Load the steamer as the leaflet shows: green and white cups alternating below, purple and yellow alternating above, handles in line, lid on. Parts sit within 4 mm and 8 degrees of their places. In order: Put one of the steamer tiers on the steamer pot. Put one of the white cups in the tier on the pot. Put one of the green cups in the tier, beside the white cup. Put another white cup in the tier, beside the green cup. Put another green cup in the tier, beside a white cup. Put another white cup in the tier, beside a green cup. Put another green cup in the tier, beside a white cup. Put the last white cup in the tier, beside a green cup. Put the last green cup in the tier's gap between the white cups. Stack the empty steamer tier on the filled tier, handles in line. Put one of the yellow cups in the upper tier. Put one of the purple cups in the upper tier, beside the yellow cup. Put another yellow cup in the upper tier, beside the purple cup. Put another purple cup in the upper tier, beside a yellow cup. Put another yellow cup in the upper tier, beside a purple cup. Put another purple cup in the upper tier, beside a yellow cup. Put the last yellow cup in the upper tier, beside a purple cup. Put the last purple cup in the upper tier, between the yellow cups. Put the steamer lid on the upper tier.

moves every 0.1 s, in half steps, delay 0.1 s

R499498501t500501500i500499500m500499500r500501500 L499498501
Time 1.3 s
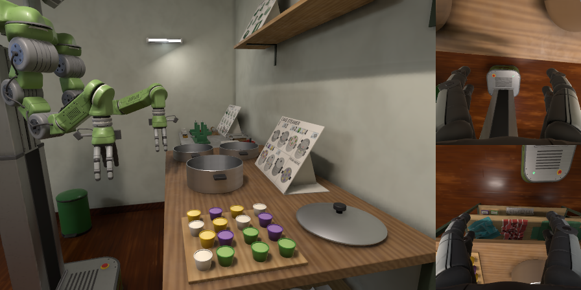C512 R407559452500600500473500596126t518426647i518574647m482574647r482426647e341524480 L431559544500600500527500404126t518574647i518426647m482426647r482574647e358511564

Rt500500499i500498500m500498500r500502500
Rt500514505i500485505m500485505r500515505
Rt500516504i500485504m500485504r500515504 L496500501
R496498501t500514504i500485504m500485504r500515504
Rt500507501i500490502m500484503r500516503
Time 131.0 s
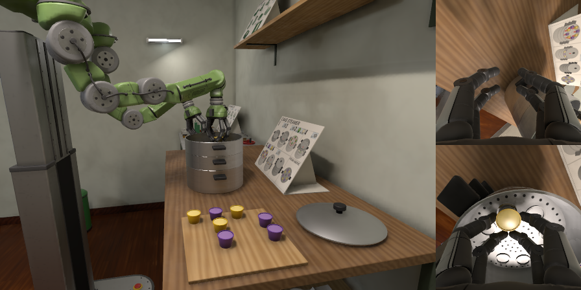C512 R500548526500600500587500451035t518475647i518526647m482508647r482492647e439495479 L476550578536592483584460463030t518523647i518477646m482477647r482523646e394526551

R497504497
hold
hold
Rt500490500i500508500
Rt500484499i500510500
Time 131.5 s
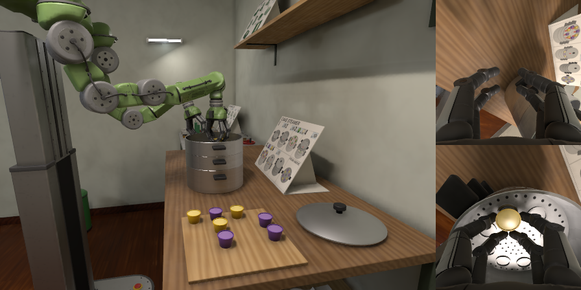C512 R500549527500600500587500451037t518473647i518526647m482508647r482492647e439495478 L476550578536592483584460463030t518523647i518477646m482477647r482523646e394526551

Rt500484499i500510500
Rt500494500
Rt500504501i500500499
Rt500507501i500498500
Rt500506500
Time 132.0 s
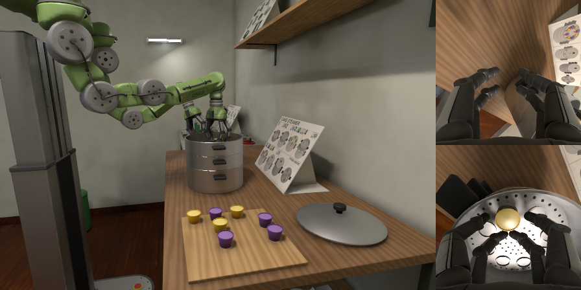C512 R500549526500600500587500451056t518462647i518535646m482508647r482492647e439495478 L476550578536592483584460463030t518523647i518477646m482477647r482523646e394526551

hold
Ri500499500
Rt500501500
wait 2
R499468493500502500500
R502436484
R508416465500508500500
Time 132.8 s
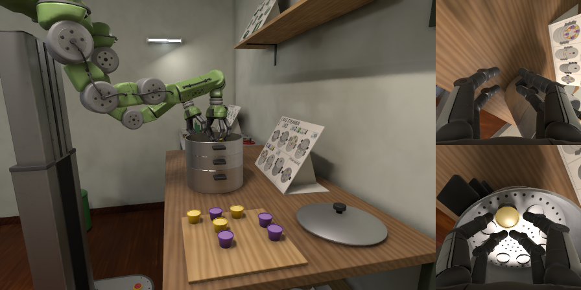C512 R500543525500600500587500450050t518467647i518533647m482508647r482492647e439492478 L476550578536592483584460463030t518523647i518477646m482477647r482523646e394526551

R513418438500516500500
R519436413500524500500
R524462395499528501500
R527488386499532501500
R529504382499532501500
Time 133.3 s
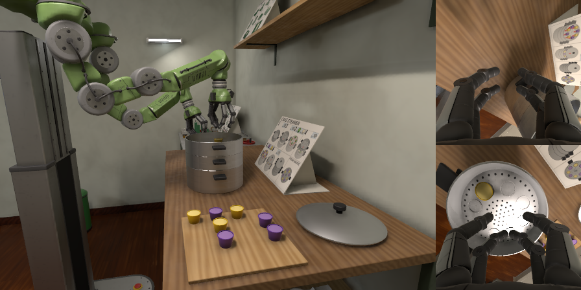C512 R505529507501600501577500436050t518467647i518533647m482508647r482492647e439486470 L476550578536592483584460463030t518523647i518477646m482477647r482523646e394526551

R526516382499532501500
R523520385499532501500
R519522386499534501500
R514522384499534501500
R510522386499532499500
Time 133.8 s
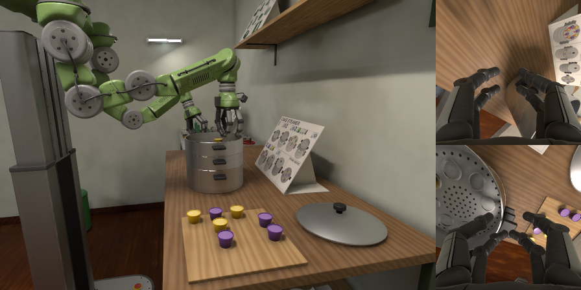C512 R511534474500600501552501414050t518467647i518533647m482508647r482492647e439491454 L476550578536592483584460463030t518523647i518477646m482477647r482523646e394526551

R506522384499530499500
R502520383499532499500
R497520384499532501500
R492522387499532501500
R487524385497532500500
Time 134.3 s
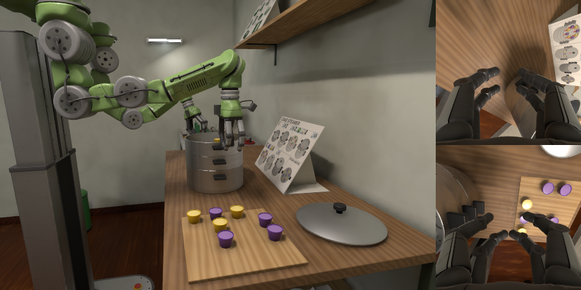C512 R511540444500600501525501403050t518467647i518533647m482508647r482492647e436495442 L476550578536592483584460463030t518523647i518477646m482477647r482523646e394526551

R483522386499532499500
R479522388500532500500
R477528389499532501500
R477536392497532500500
R479548399497532500500
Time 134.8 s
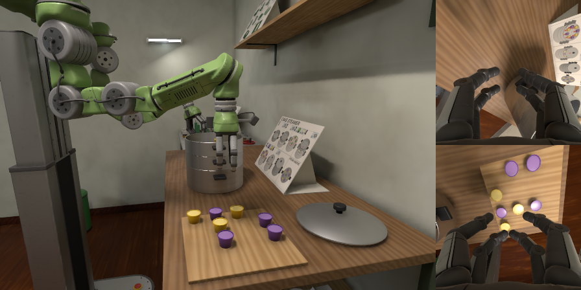C512 R507548414500600501496501400050t518467647i518533647m482508647r482492647e433500432 L476550577536592484584460463030t518523647i518477646m482477647r482523646e394526551

R478560405499530499500
R482576420499524499500
R485588437499518499500
R490586460
R493572479499504499500
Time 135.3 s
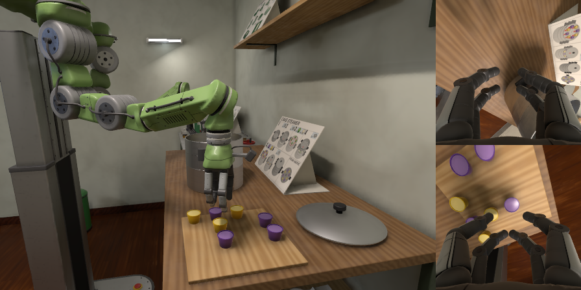C512 R502568395500600501477501403050t518467647i518533647m482508647r482492647e432510425 L476550577536592484584460463030t518523647i518477646m482477647r482523646e394526551

R497548494
R497528500
R499510501
R499502501
hold
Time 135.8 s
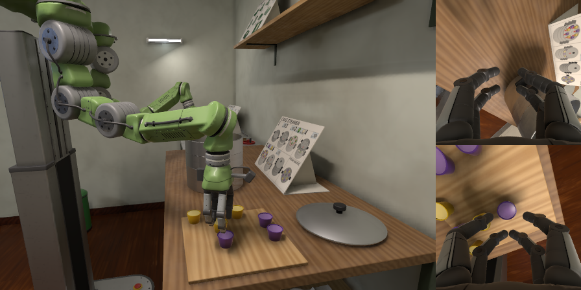C512 R502575394500600500476500403050t518467647i518533647m482508647r482492647e431513425 L476550577536592484584460463030t518523647i518477646m482477647r482523646e394526551

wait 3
R497498503
R496498504
R497498503
hold
hold
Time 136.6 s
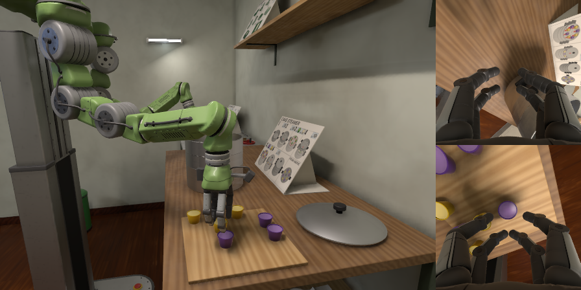C512 R502575395500600500476500403050t518467647i518533647m482508647r482492647e431513425 L476550577536592484584460463030t518523647i518477646m482477647r482523646e394526551

R500520503
R501538504
R500544503
R500538500500498500500
R497528500
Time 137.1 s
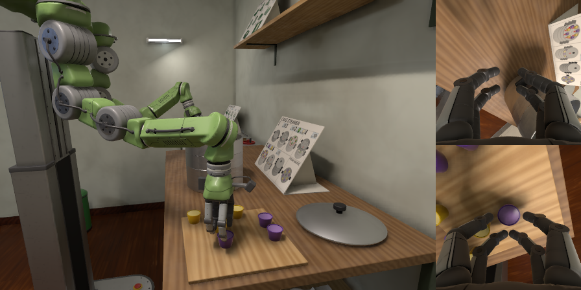C512 R503583395500600500476500403050t518467647i518533647m482508647r482492647e432516425 L476550577536592484584460463030t518523647i518477646m482477647r482523646e394526551

R497516500500500500500
hold
hold
hold
R499498501t500508500i500492500
hold
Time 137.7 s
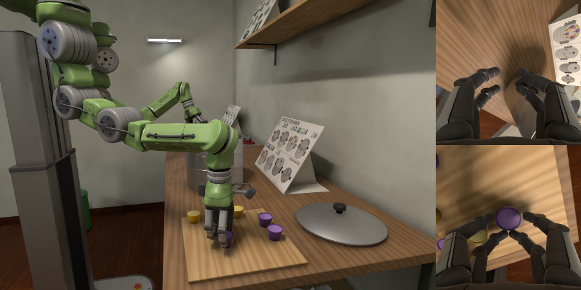C512 R503586395500600500477500403046t518469647i518531647m482508647r482492647e432517425 L476550577536592484584460463030t518523647i518477646m482477647r482523646e394526551

Ri500493500
hold
Rt500504500i500495500
Rt500505500i500493499
Rt500506499i500491498
Rt500507498i500490497
Rt500507497i500489497
Rt500508497
hold
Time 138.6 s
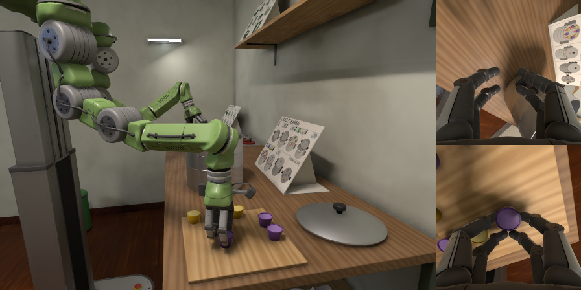C512 R503586395500600500477500403035t518475647i518526647m482508647r482492647e432517425 L476550577536592484584460463030t518523647i518477646m482477647r482523646e394526551

hold
R497468506
R498436516
R501412533500496500500e497468514
R500406552500490500500e497460520 Le503504503
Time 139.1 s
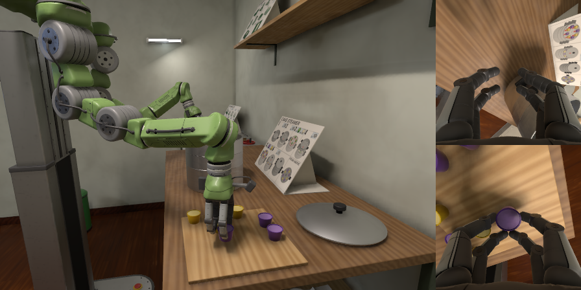C512 R503578397500600500477500403034t518475647i518526647m482508647r482492647e431514427 L476550577536592484584460463030t518523647i518477646m482477647r482523646e394526551

R501408571500486500500
R501418585501482501500
R505424592501478501500
R504434598501478501500
R503440602501478501500
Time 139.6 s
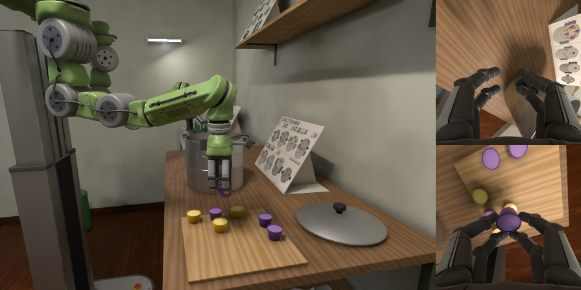C512 R504556417501600500492500400032t518476646i518525647m482508647r482492647e429505435 L476550578536592484584460463030t518523647i518477646m482477647r482523646e395527552

R503444605501478501500
R503448608501478501500
R503454608501478501500
R501456609501478501500
R504458609500478500500
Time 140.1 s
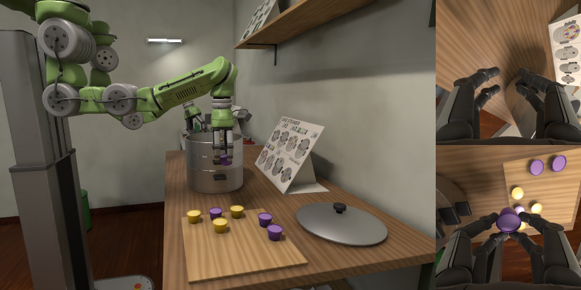C512 R506543444500600499512499401032t518476646i518525647m482508647r482492647e431498444 L476550578536592484584460463030t518523647i518477646m482477647r482523646e395527552

R504458609500478500500
R503458608503480500500
R503458608503480500500
R501460609501478499500
R503464610501478499500
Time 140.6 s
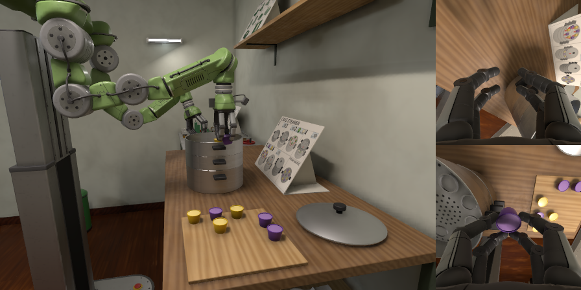C512 R508532473500600499531499405032t518476646i518525647m482508647r482492647e436490455 L476550578536592484584460463030t518523647i518477646m482477647r482523646e395527552

R503466610501478499500
R504470612501480501500
R504476612503480500500
R504488612501482499500
R504502606501486499500
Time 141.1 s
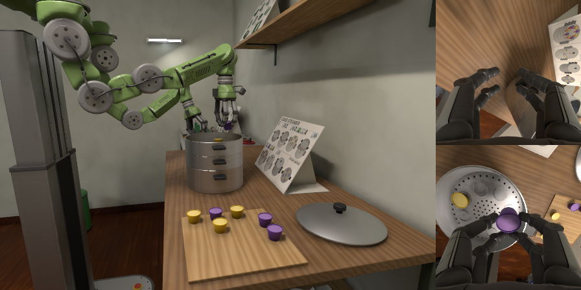C512 R509525503499600499548500412032t518476646i518525647m482508647r482492647e444482470 L476550578536592484584460463030t518523647i518477646m482477647r482523646e395527551

R502522584
R500538555
R501538524503500497500
R501526504
R499512496
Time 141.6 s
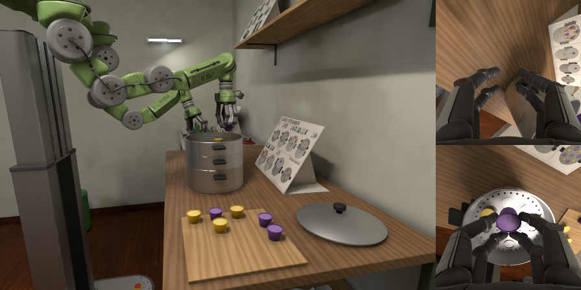C512 R510531520499600499552499415032t518476646i518525647m482508647r482492647e447484478 L476550578536592483584460463030t518523647i518477646m482477647r482523646e394527551

hold
hold
hold
hold
R499500496
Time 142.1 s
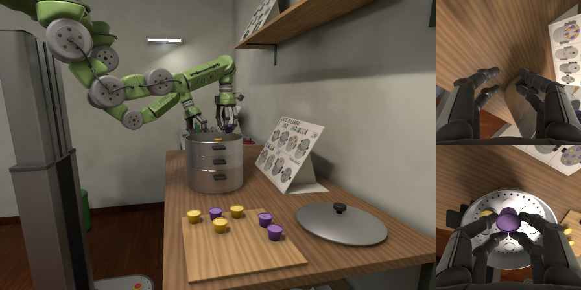C512 R510533520500600500552500415032t518476646i518525647m482508647r482492647e447486478 L476550578536592483584460463030t518523647i518477646m482477647r482523646e395527552

R499500493
hold
hold
hold
R501516499
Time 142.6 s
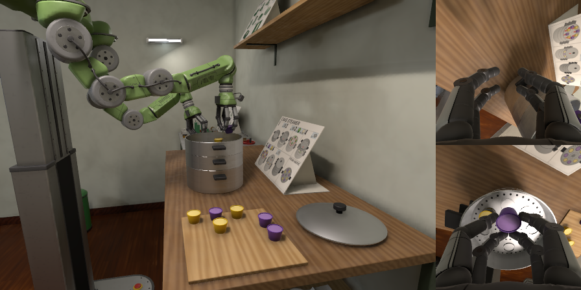C512 R510533519500600500552500415032t518476646i518525647m482508647r482492647e447486477 L476550578536592483584460463030t518523647i518477646m482477647r482523646e395527552

R503536500
R501552499
R499552499
R497546497
R499534499
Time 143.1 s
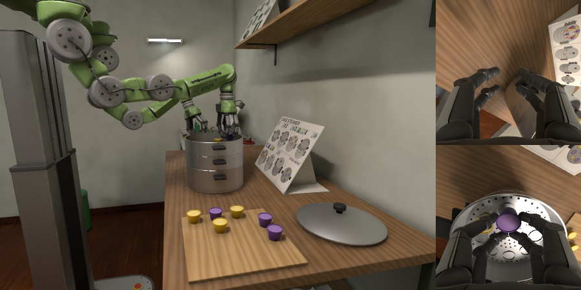C512 R511544520500600499552500415032t518476646i518525647m482508647r482492647e447493477 L476550578536592483584460463030t518523647i518477646m482477647r482523646e395527552

R497524497
R497514497
hold
hold
hold
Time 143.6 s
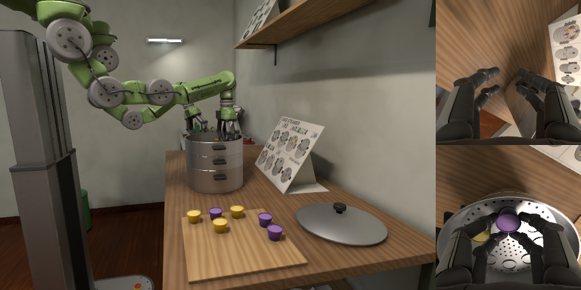C512 R511549520500600500552500415032t518476646i518525647m482508647r482492647e447495477 L476550578536592483584460463030t518523647i518477646m482477647r482523646e395527552

Rt500490500i500508500
Rt500484500i500510500
Rt500484499i500510500
Rt500494500
Rt500503500i500501500
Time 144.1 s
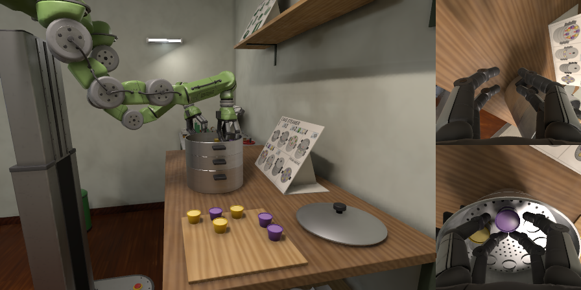C512 R511549519500600500552500415057t518461646i518534647m482508647r482492647e447495477 L476550578536592483584460463030t518523647i518477646m482477647r482523646e395527552

Rt500506501i500499500
hold
Rt500503500
hold
hold
R497470491
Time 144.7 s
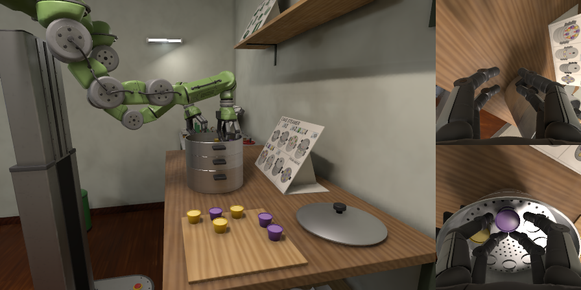C512 R511549520500600500552500415050t518467646i518533647m482508647r482492647e447495477 L476550578536592483584460463030t518523647i518477646m482477647r482523646e395527552

R498440480
R494422450501506501500
R491424418501514501500
R486442389500520500500e476474440 Le503502500
R484462372499524501500
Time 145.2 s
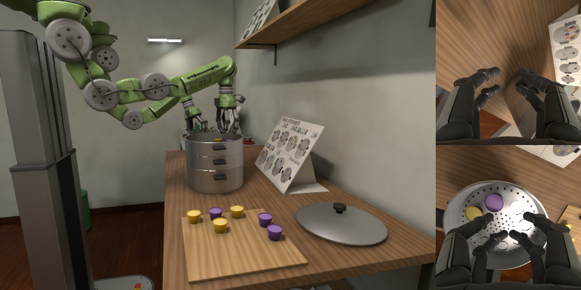C512 R510534508501600501547500412050t518467646i518533647m482508647r482492647e445490472 L476550578536592483584460463030t518523647i518477646m482477647r482523646e395527552

R484482364499526501500
R487498364500526503500
R487508364498526504500
R485514365497528503500
R485520365497528503500e476524448
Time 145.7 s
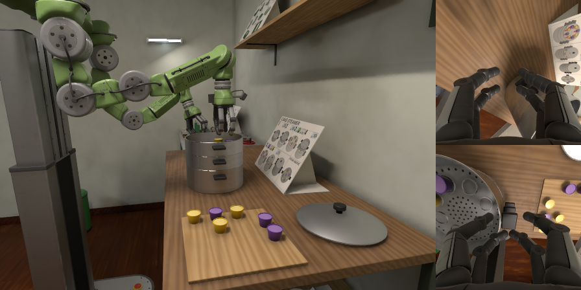C512 R506532470501600501523501403050t518467646i518533647m482508647r482492647e433491452 L476550578536592483584460463030t518523647i518477646m482477647r482523646e395527552

R484524367499526501500 Le500498500
R485530368499526501500
R486536369499526501500
R485550374499528501500
R486558381497526500500
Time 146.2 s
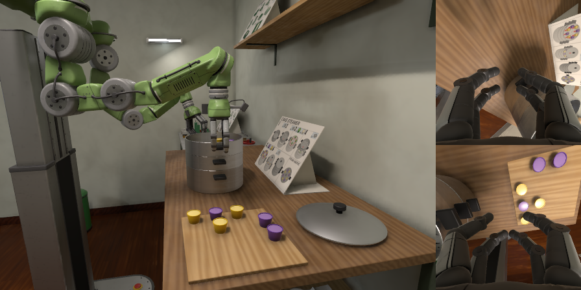C512 R502540436500600501499501400050t518467646i518533647m482508647r482492647e428498440 L476550577536592483584460463030t518523647i518477646m482477647r482523646e395527552

R486574389497526500500
R488588401499526501500
R489600422500522500500
R492606442499516499500
R494594464
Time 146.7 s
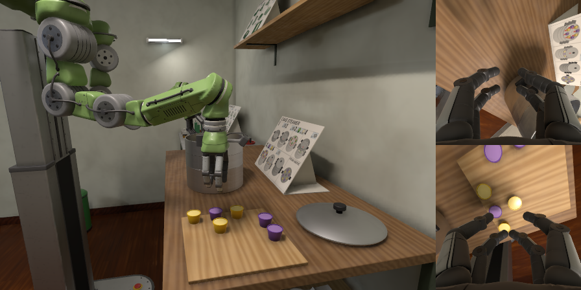C512 R500564413499600501479501402050t518467646i518533647m482508647r482492647e426510433 L476550577536592484584460463030t518523647i518477646m482477647r482523646e395527552

R498574483497504497500
R499546496
R497526500499500499500
R497510503
hold
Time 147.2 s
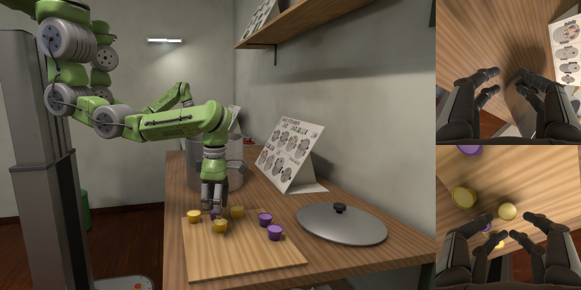C512 R500576411500600501477500403050t518467646i518533647m482508647r482492647e426515432 L476550577536592484584460463030t518523647i518477646m482477647r482523646e395527552

R497500500
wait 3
R499498501
R497498503
hold
hold
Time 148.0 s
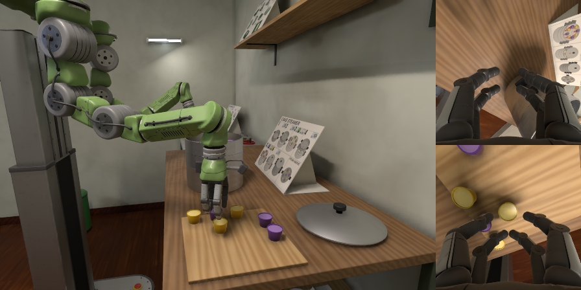C512 R499576411500600500477500403050t518467646i518533647m482508647r482492647e425516432 L476550577536592484584460463030t518523647i518477646m482477647r482523646e395527552

hold
R499518501
R497536503
R497542503
R499534501
R497524500
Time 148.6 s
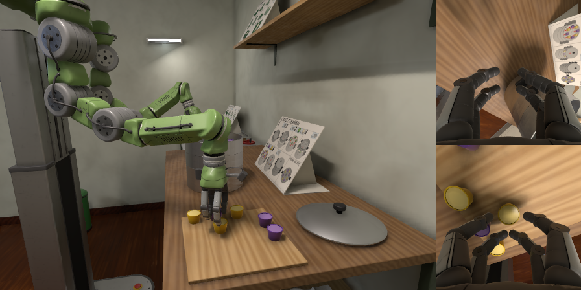C512 R499583412500600500477500403050t518467646i518533647m482508647r482492647e425518433 L476550577536592484584460463030t518523647i518477646m482477647r482523646e395527552

R497514500499500499500
R497506500
hold
hold
Rt500508500i500491500
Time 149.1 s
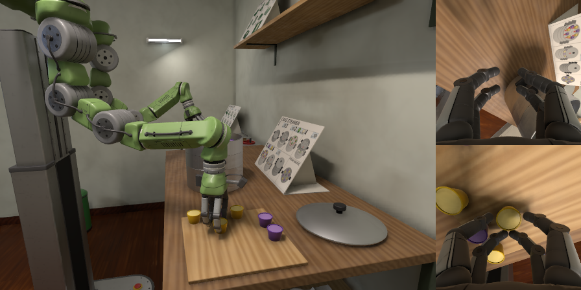C512 R499586412500600500477500403050t518467646i518533647m482508647r482492647e425519433 L476550577536592484584460463030t518523647i518477646m482477647r482523646e395527552

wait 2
Rt500503500
Rt500504501i500495500
Rt500505500i500493499
Rt500507500i500491499
Rt500507498i500490497
Rt500507497i500489497
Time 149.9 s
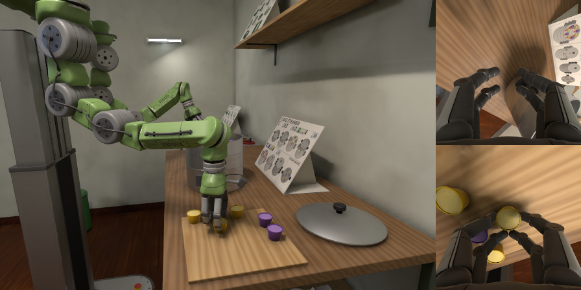C512 R499586412500600500477500403035t518475648i518526647m482508647r482492647e425519433 L476550578536592484584460463030t518523647i518477646m482477647r482523646e395527552

Rt500507496
hold
hold
R498468504
R500436511
R502412528
